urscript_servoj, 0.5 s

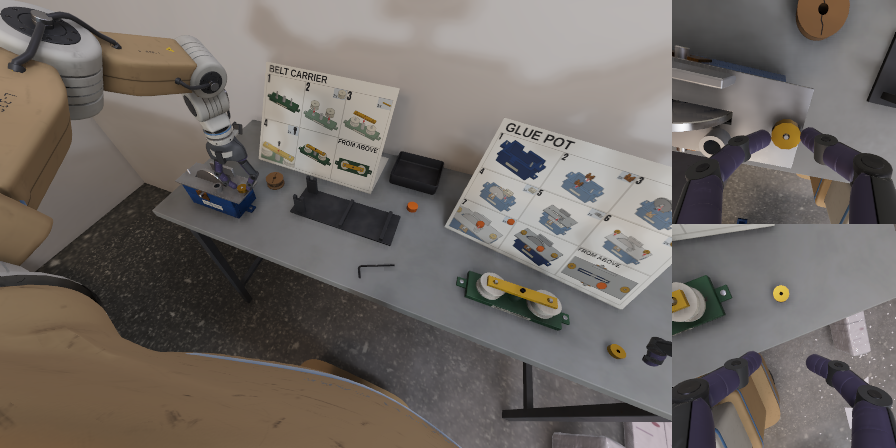R joints -41 133 13 127 -44 -9 -96, 338 -430 985, 20 -14 -97, -40 -91 5, 39, tips 0 -28 146, 0 28 146. L joints 100 42 -128 62 -65 21 -143, 454 466 941, 0 0 -100, 26 -97 0, 26, tips 0 23 146, 0 -19 146. Torso joints 577. Base. Head 23 53. Camera 86 29 1439, 56 24 -80, 39 -92 0
servoj([-0.7131, 2.3269, 0.2182, 2.2141, -0.7674, -0.1552, -1.6772]) # right
rq_move(175) # right
set_thumb([0.000, -0.028, 0.146]) # right
set_index([0.000, 0.028, 0.146]) # right
servoj([1.7498, 0.7289, -2.2391, 1.0797, -1.1269, 0.3615, -2.4906]) # left
rq_move(203) # left
set_thumb([0.000, 0.023, 0.146]) # left
set_index([0.000, -0.019, 0.146]) # left
set_torso([0.577])
set_base([0.000, 0.000, 0.0000])
set_head([0.3988, 0.9200])

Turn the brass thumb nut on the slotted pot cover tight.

set_thumb([0.000, -0.029, 0.146]) # right
servoj([1.6364, 0.7516, -1.9616, 0.9847, -1.2973, 0.2246, -1.4705]) # left
rq_move(185) # left
set_thumb([0.000, 0.026, 0.146]) # left
set_index([0.000, -0.025, 0.146]) # left
